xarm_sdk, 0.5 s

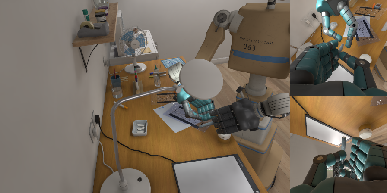R 602 -95 184, 25 62 -74, -96 26 -10, 17, tips 0 11 166, 43 54 184, 14 54 184, -14 54 184, -43 54 184. L 599 4 214, 8 -80 -60, -94 14 -31, 0, tips 0 15 179, 43 -11 183, 14 -11 183, -14 -11 183, -43 -11 183. Camera 1360 292 882, -60 -59 -54, -64 76 -11
right.set_servo_cartesian([602.3, -95.1, 184.3, -172.1, 41.3, -100.0])
right.set_gripper_position(93)
right.move_thumb(0.0, 11.1, 165.5)
right.move_index(42.7, 54.0, 184.1)
right.move_middle(14.2, 54.0, 184.1)
right.move_ring(-14.2, 54.0, 184.1)
right.move_little(-42.7, 54.0, 184.1)
left.set_servo_cartesian([599.5, 3.5, 214.2, -152.3, -47.5, -119.5])
left.set_gripper_position(0)
left.move_thumb(0.0, 14.6, 178.6)
left.move_index(42.7, -11.2, 183.3)
left.move_middle(14.2, -11.3, 183.3)
left.move_ring(-14.2, -11.2, 183.3)
left.move_little(-42.7, -11.1, 183.3)

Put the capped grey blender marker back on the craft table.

right.set_servo_cartesian([617.5, -75.8, 166.6, -172.4, 42.3, -100.8])
right.set_gripper_position(95)
right.move_thumb(0.0, 10.5, 165.6)
right.move_index(42.7, 54.1, 184.1)
right.move_middle(14.2, 54.1, 184.1)
right.move_ring(-14.2, 54.1, 184.1)
right.move_little(-42.7, 54.1, 184.1)
left.set_servo_cartesian([599.6, 3.7, 214.2, -152.3, -47.6, -119.5])
left.move_thumb(0.0, -4.0, 169.7)
left.move_index(42.7, -2.6, 179.8)
left.move_middle(14.2, -3.6, 179.8)
left.move_ring(-14.2, -3.6, 179.8)
left.move_little(-42.7, -2.6, 179.8)
